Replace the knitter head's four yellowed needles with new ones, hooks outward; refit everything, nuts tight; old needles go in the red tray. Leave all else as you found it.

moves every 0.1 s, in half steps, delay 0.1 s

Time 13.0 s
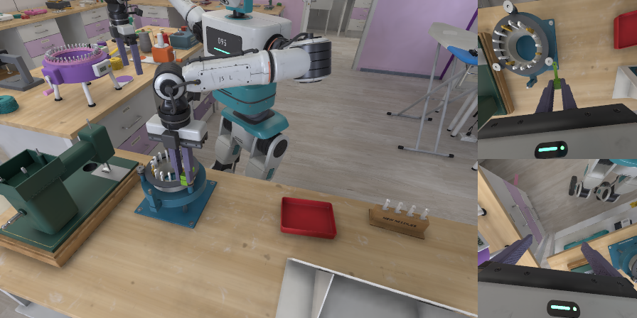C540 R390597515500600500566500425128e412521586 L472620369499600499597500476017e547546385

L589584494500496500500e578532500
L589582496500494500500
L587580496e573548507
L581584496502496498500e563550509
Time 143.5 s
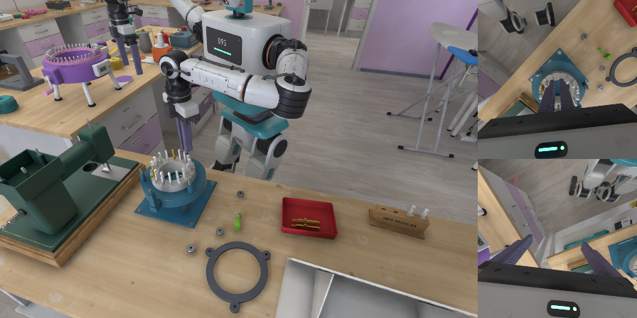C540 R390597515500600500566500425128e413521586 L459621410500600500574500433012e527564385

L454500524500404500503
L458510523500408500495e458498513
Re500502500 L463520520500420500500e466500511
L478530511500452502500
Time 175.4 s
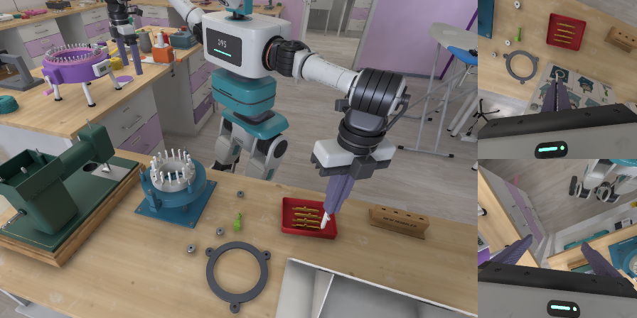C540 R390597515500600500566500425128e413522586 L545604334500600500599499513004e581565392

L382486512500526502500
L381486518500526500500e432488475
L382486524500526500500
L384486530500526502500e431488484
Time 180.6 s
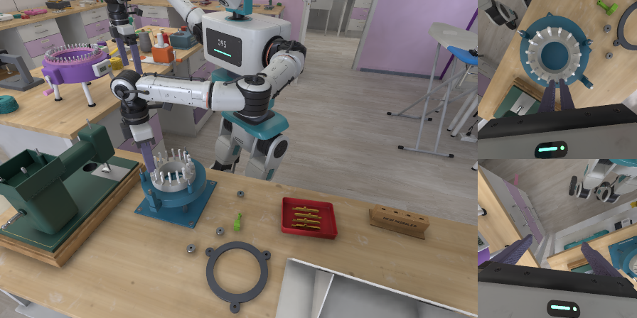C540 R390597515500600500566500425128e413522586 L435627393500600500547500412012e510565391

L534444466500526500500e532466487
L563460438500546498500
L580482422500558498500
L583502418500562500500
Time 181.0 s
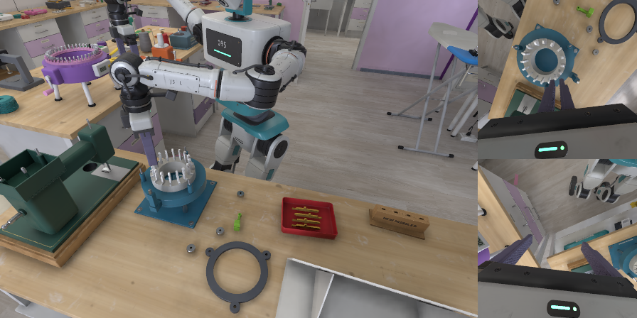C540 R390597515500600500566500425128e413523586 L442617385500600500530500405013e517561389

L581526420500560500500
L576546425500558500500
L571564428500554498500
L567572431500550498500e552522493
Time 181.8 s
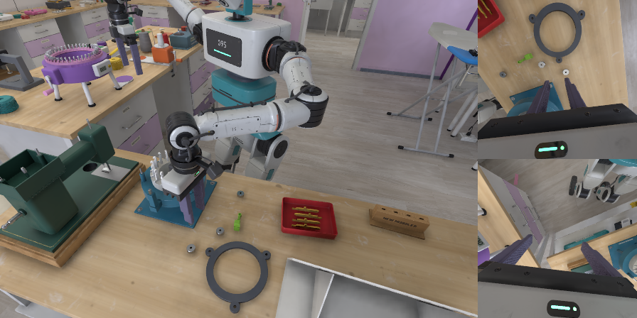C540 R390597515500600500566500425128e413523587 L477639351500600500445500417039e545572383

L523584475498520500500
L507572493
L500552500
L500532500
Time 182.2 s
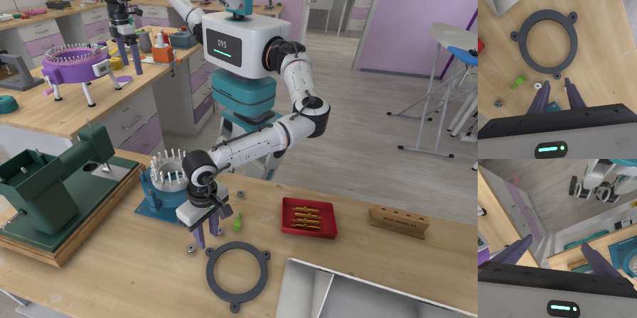C540 R390597515500600500566500425128e413523586 L481657346500600500435500424039e545578384

L500514500
hold
hold
hold
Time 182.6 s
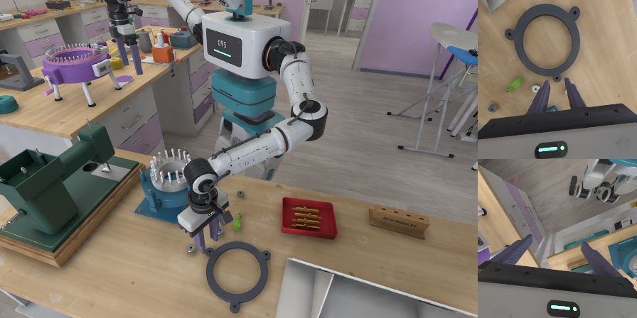C540 R390597515500600500566500425128e413522586 L481660347500600500435500424039e545579384

L500510500e496496499
L500520500
L500530500
L500540500
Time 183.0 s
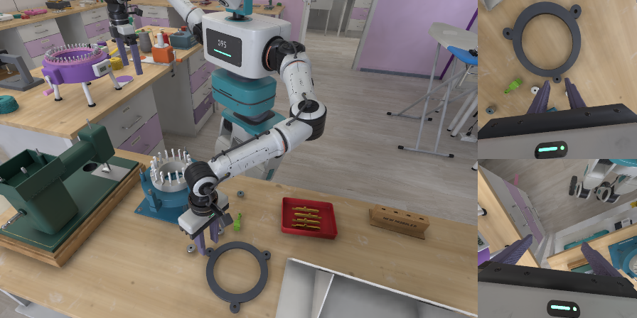C540 R390597515500600500566500425128e413522586 L481664347500600500435500424039e544580384

L500536500500502500500
L500524500
L500512500500500500500
L500504500
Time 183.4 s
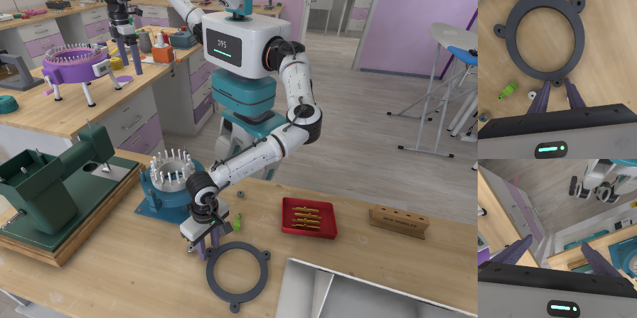C540 R390597515500600500566500425128e413522586 L481670347500600500435500424039e543582385

hold
L500500500500500500461
hold
hold
hold
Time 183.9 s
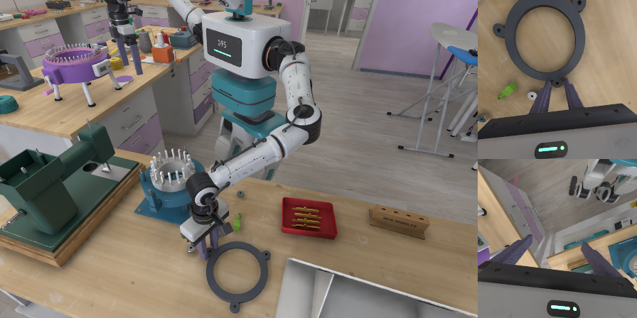C540 R390597515500600500566500425128e413522586 L481670347500600500435500424024e543582385

hold
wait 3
L500488500
L500474500
L500458500
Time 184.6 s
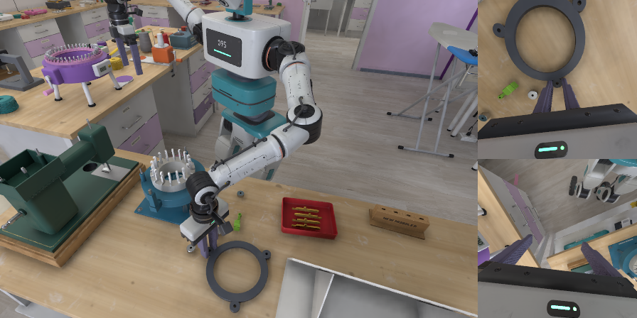C540 R390597515500600500566500425128e413522586 L481668347500600500435500424024e543582385

L500442500
L500418500
L495398505
L477392519500492498500e495456497
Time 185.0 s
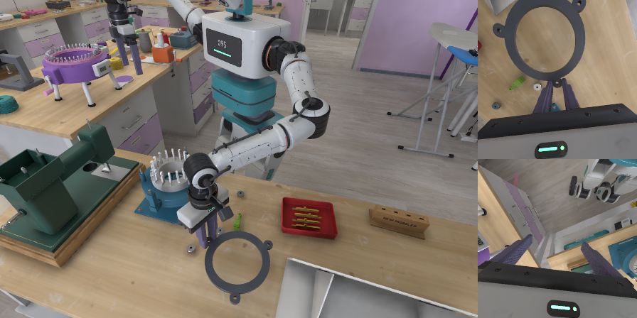C540 R390597515500600500566500425128e413522586 L481650347499600500435499424024e547575383

L458396535500482498500e477454497
L437412552502474500500
L425426564502470500500
L422428567500470498500
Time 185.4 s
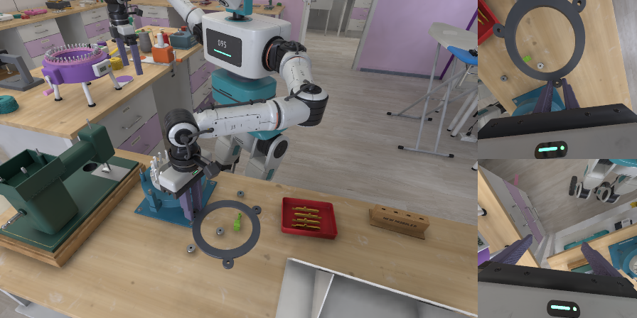C540 R390597515500600500566500425128e413522586 L470632356500600500448500415024e542568383

L422426565500470500500
L418432568500468500500
L415444571500466500500e425468522
L409464576500462500500e416476528
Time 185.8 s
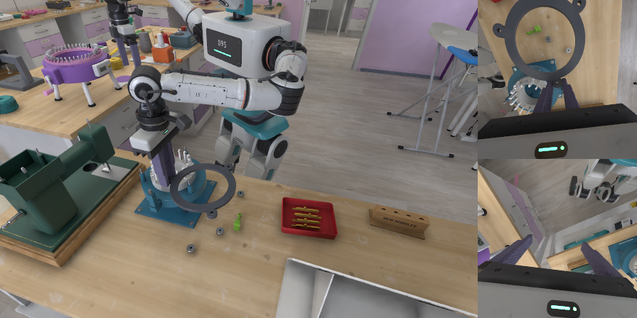C540 R390597515500600500566500425128e413523586 L450615373500600500474500404024e523561387

L406480579500462500500e415484536
L406500579500462500500e415490542
L411514574500464500500
L436534556500474500500
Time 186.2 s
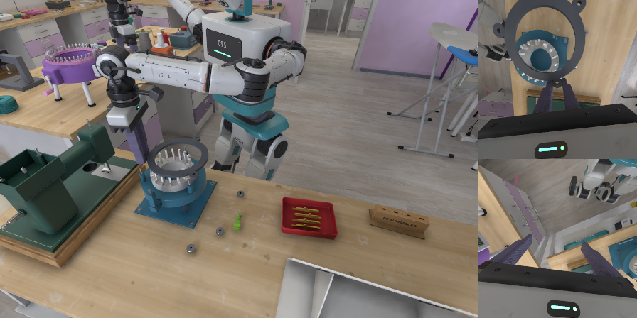C540 R390597515500600500566500425128e413522586 L430614390500600500503500400024e503559396

L462550532500484500500
L484546511
L495530503500498502500
L500514500
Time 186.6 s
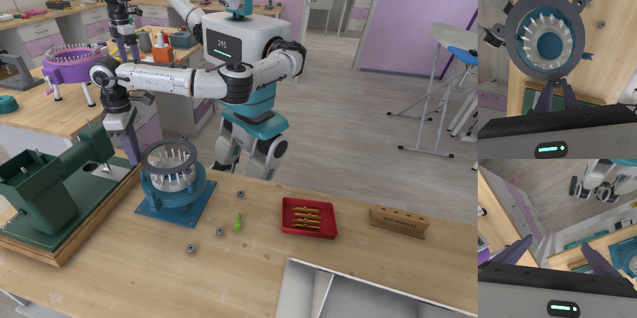C540 R390597515500600500566500425128e413523586 L424623394500600500510500401024e499563399

hold
hold
Re498490500 L502508502
L502516502
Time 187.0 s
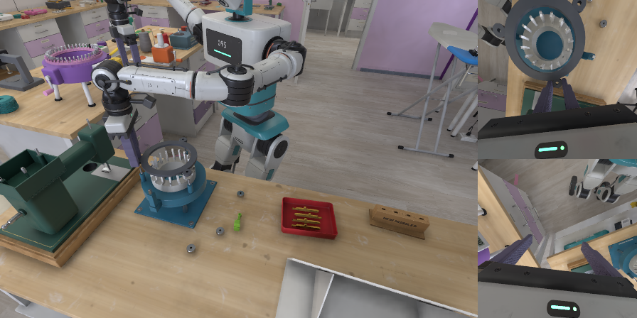C540 R390597515500600500566500425128e413522586 L424624395499600500510500401024e500564398

L502524502
L500526500
L500522500
L500518500
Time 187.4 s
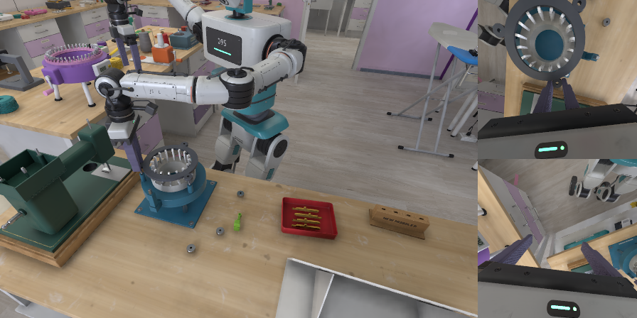C540 R390597515500600500566500425128e413521586 L425630395500600500510500401024e500566398

L500510500
hold
hold
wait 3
L502500502
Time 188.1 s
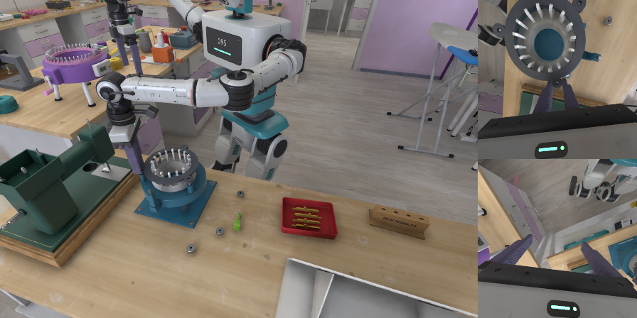C540 R390597515500600500566500425128e413521586 L425631395499600500510500401024e500567398

hold
hold
hold
L500508500
L500516500
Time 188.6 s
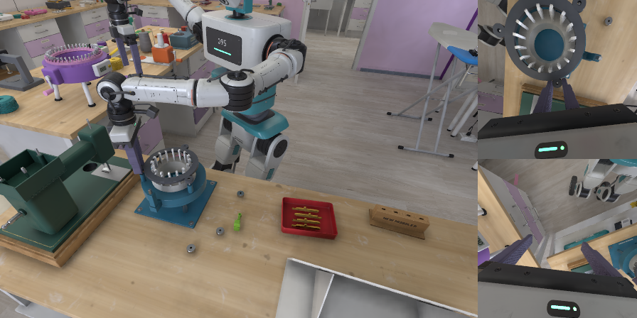C540 R390597515500600500566500425128e413521586 L425631395499600500510500401024e500567397

L500520500
L500518500500500500513
L500510502
hold
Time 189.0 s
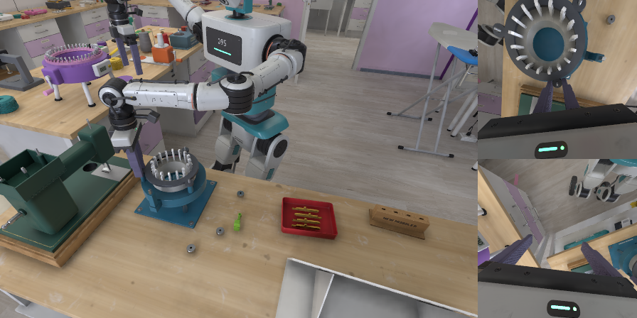C540 R390597515500600500566500425128e413521586 L425636395499600500510500401024e500569398

hold
hold
hold
hold
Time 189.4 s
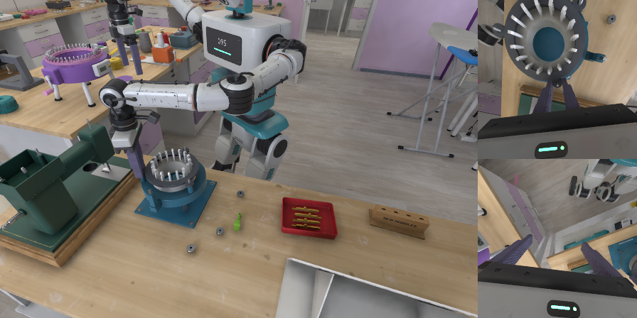C540 R390597515500600500566500425128e413521586 L425636395499600500510500401037e500569398

hold
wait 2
L500490500
L500476500
L500454500
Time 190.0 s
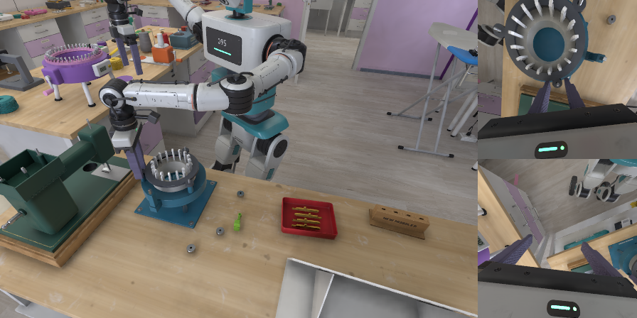C540 R390597515500600500566500425128e413521586 L425634395500600500510500401037e500568398

L506436499500496500500
L535434503500474500500e532462479
L569442506500448498500e562470463
Re500498500 L597466506502426498500e588490453
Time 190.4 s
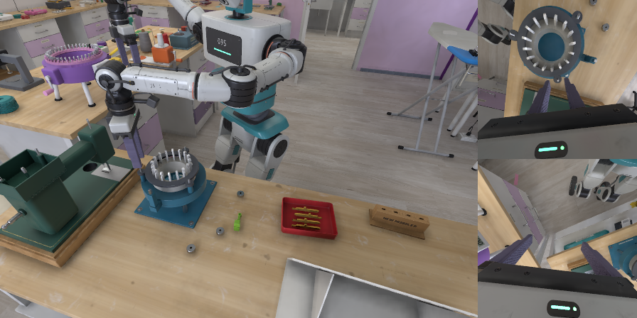C540 R390597515500600500566500425128e412521586 L430621395499600499524500403037e507561393

L614488509502414500500e607500453
L621502512502408500500
L621500512502408500500
L623502511504408497500
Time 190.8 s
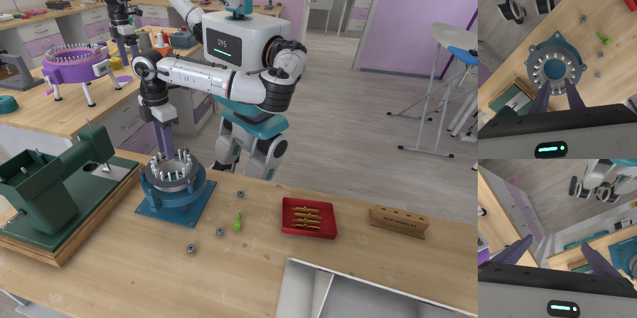C540 R390597515500600500566500425128e413522586 L454618397499600499578500437037e532562384

L620502510504408497500
L621508512502408498500
L619518512502408498500e616504509
L615536511502412498500e614508517
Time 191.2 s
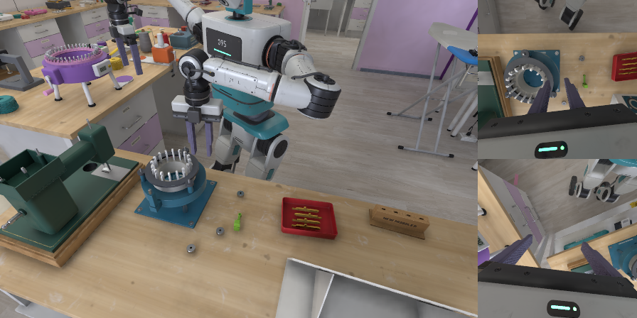C540 R390597515500600500566500425128e413522586 L481619400499600499600501502037e557563384

L606554511504420497500e610514528
L588574508502434500500e595516534
L564592505502450500500
L535604503502472498500
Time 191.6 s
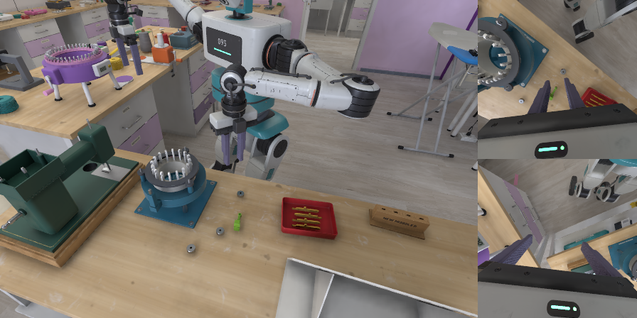C540 R390597515500600500566500425128e413522586 L502633401499600499583501555037e578567390

L513608501
L502596500
L500576500
L500550500
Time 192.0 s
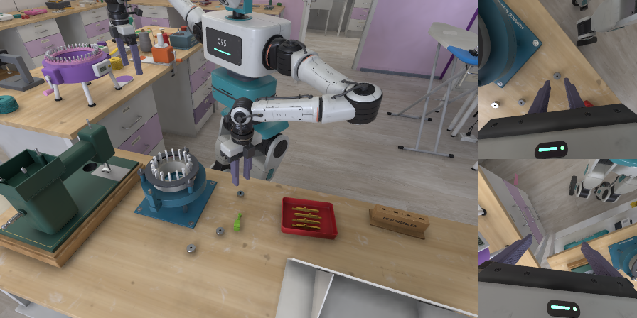C540 R390597515500600500566500425128e413521586 L505655402501600500579499561037e577572390

L500530500
L500514500
hold
hold
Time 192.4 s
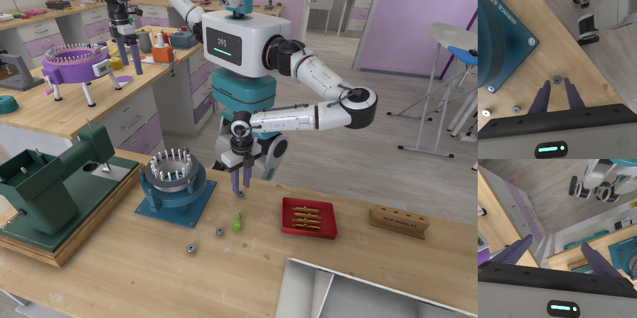C540 R390597515500600500566500425128e413521586 L505661402500600500579500561037e576573390

hold
L498506500
L500516500
L500528502
L502534502
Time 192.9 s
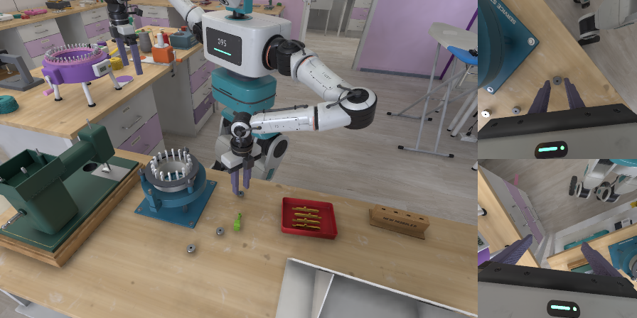C540 R390597515500600500566500425128e413521586 L505663402500600500579500561037e576574390

L500530500
L500522500
L500510500
hold
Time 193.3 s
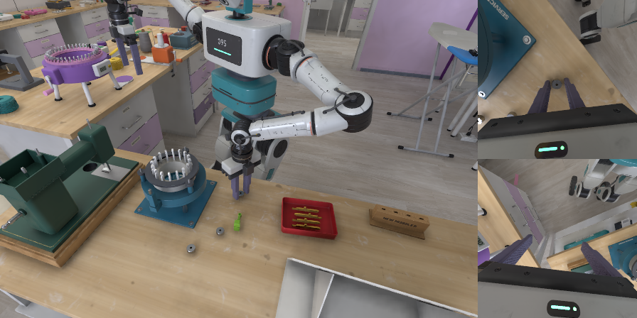C540 R390597515500600500566500425128e413521586 L505669402500600500579500561037e574576389

hold
L500500500500498500463
hold
hold
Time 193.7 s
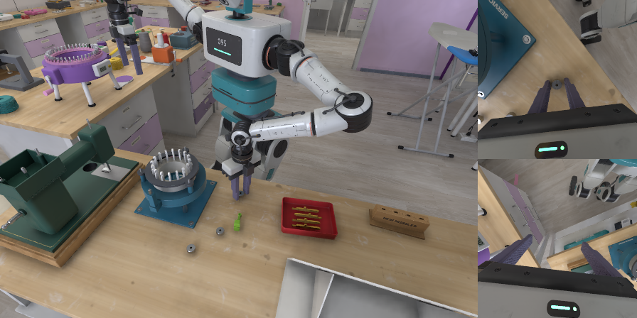C540 R390597515500600500566500425128e413521586 L505669402500600500579500562037e575576389

hold
hold
hold
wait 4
L500490500
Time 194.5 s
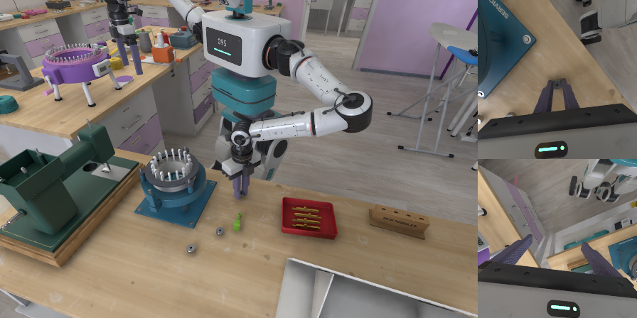C540 R390597515500600500566500425128e413521586 L505669402500600500579500562022e575576389

L500478500
L500456500
L498436500
L496416503
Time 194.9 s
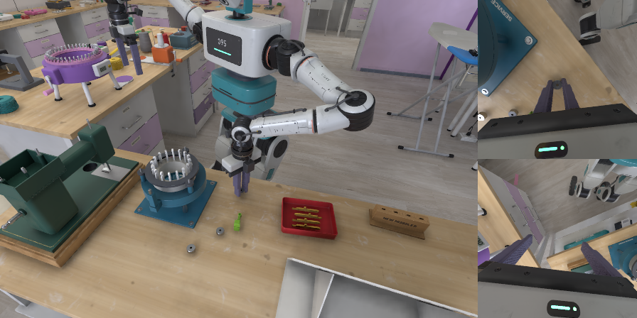C540 R390597515500600500566500425128e413521586 L505662402500600500579500562022e577573390

L489402504e504470497
L464402514
L440410525
L427420531
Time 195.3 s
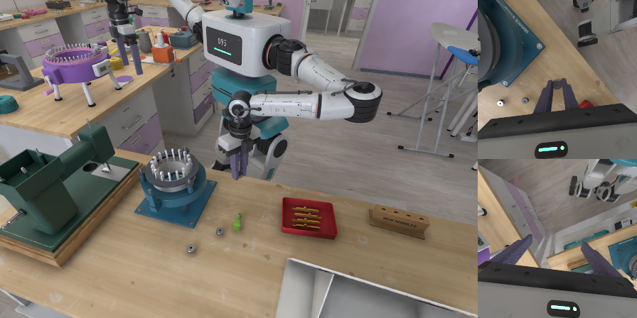C540 R390597515500600500566500425128e413521586 L500641404500600500579500562022e571569387

L419424535500502500500
L415428536
L414432536e396470489
L408446539e391470498
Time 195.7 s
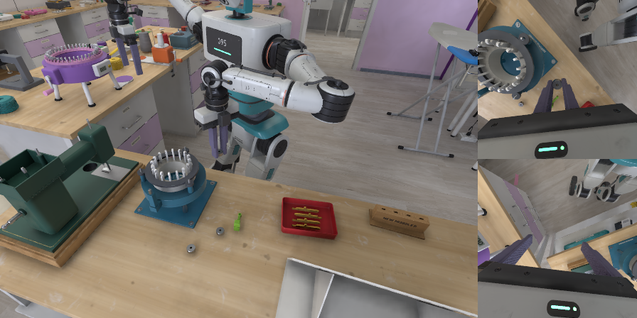C540 R390597515500600500566500425128e413521586 L482624412500600500579500561022e548564383

L403464543e389478507
L403486543e391488516
L412506537500502502500
L445534522
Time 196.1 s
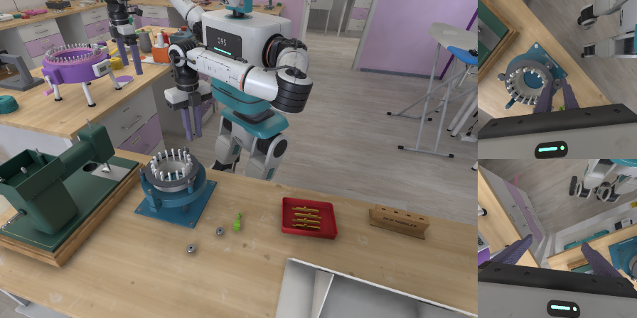C540 R390597515500600500566500425128e413521586 L461618421501600500579499561022e523560386

L477550509
L496546501
L500530500
L502514500
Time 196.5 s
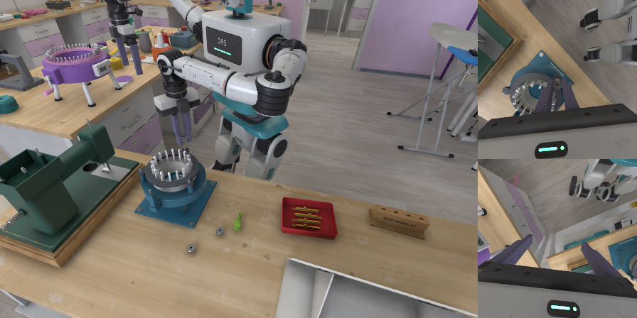C540 R390597515500600500566500425128e413521586 L456627423500600500580500561022e521565387

hold
hold
hold
L498504498
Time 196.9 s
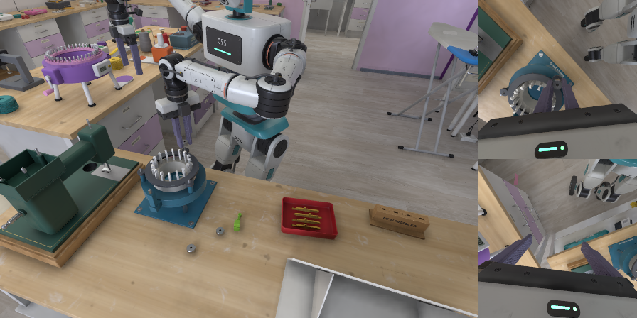C540 R390597515500600500566500425128e413521586 L456628423500600500580500561022e522565387

L496510499
L498512498
L500510500
hold
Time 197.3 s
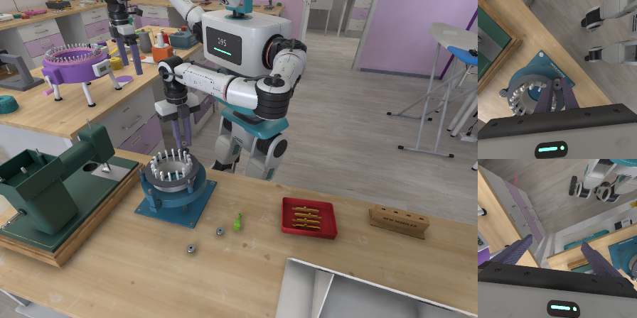C540 R390597515500600500566500425128e413521586 L456630423500600500580500561022e521566387

L500504500
hold
hold
L500506500
L500512500500506500500
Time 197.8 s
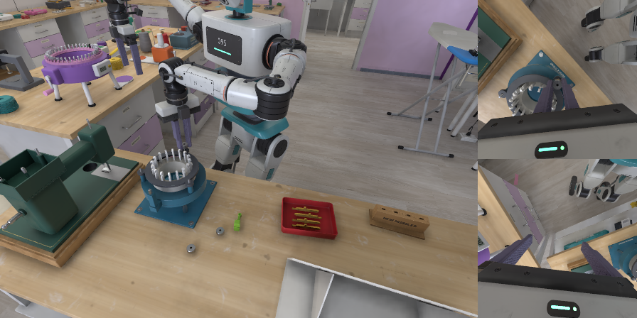C540 R390597515500600500566500425128e413521586 L456631423500600500580500561022e521567387

L500510500500544500500
L500504500500584500500e498494500
L500500500500602500500
L500500500500604500500
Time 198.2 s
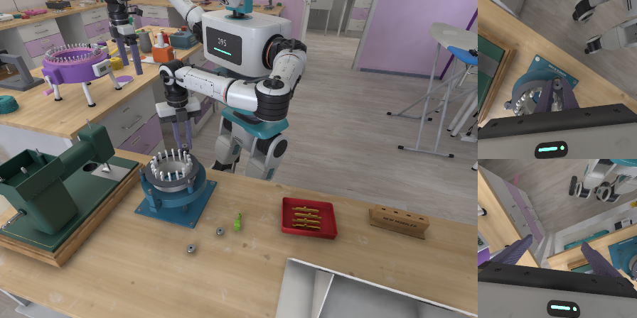C540 R390597515500600500566500425128e413522586 L456632423500600500598500522022e521567387

L500500500500604500500
L500500500500604500500
L500500500500604500500e500496500
L500500500500606500500
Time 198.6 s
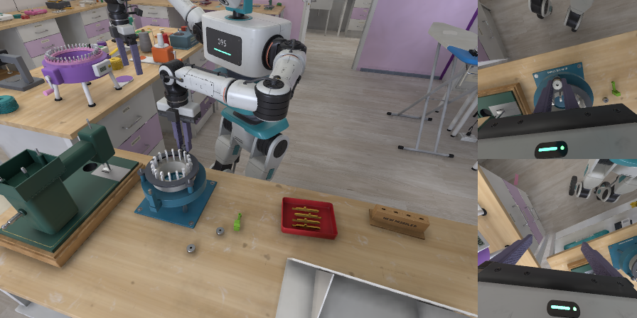C540 R390597515500600500566500425128e413521586 L456632423500600500584500445022e521567387

L500500500500606500500
L500500500500604500500
L500500500500604500500e500498500
L500500500500604500500
